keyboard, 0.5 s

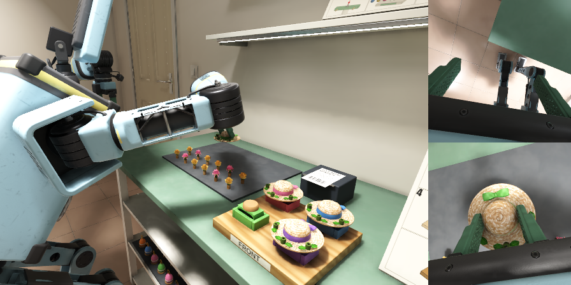R 49 275 971, 41 86 31, 61 0 -80, 50. L -453 202 1071, 0 100 0, 73 0 -69, 110. Base. Camera 407, 0 31 95, 100 0 0

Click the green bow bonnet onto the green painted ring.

R> d10 r1 s118 x10
